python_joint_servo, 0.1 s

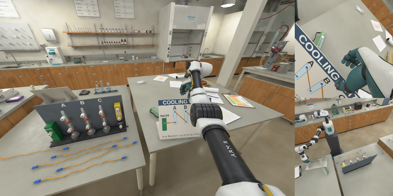R joints 80 27 40 19 -94 -25, 622 -481 451, -13 -1 -99, 99 10 -13, 50, tips 15 14 124, 21 79 125, 4 79 125, -12 80 122, -28 82 110. Torso joints 439. Base. Head -16 30. Camera 81 -30 806, 83 -24 -51, -28 -96 0
arm.servo_j([1.392, 0.463, 0.691, 0.337, -1.640, -0.435])
arm.gripper.move(0.050)
arm.move_thumb(0.015, 0.014, 0.124)
arm.move_index(0.021, 0.079, 0.125)
arm.move_middle(0.004, 0.079, 0.125)
arm.move_ring(-0.012, 0.080, 0.122)
arm.move_little(-0.028, 0.082, 0.110)
torso.move(0.439)
base.move(0.000, 0.000, 0.000)
head.move(-0.280, 0.529)

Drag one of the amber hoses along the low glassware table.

arm.servo_j([1.416, 0.458, 0.656, 0.324, -1.625, -0.444])
arm.move_index(0.021, 0.080, 0.125)
arm.move_ring(-0.012, 0.080, 0.121)
